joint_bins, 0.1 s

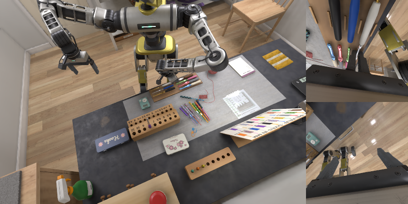R joints -7 112 19 123 -66 88 -143, 323 -336 254, 0 0 -100, 0 -100 0, 110. L joints 86 22 -120 127 87 -89 41, 213 156 24, -21 44 -87, -91 -42 1, 8. Torso joints 348. Base. Camera 822 113 835, -47 -12 -87, -6 99 -10

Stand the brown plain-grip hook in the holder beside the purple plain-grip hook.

128 128 128 128 128 128 128 255 129 129 128 129 129 128 128 0 128 128 128 128
